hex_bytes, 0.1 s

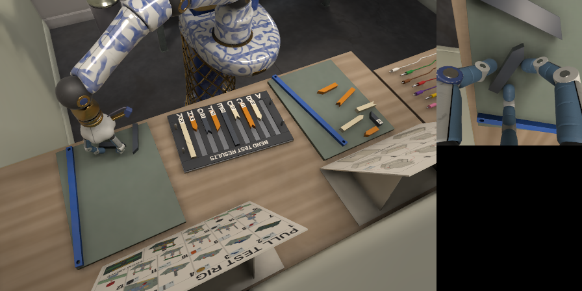R -311 723 411, 0 100 3, 3 3 -100, 37, tips 0 -27 146, 23 13 146, -23 13 147. Base. Camera 751, 2 87 50, 100 -3 0

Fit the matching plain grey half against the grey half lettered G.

7FA8017F2800800800CFF8008468007BE7DE7FE8407DD7FF800800800
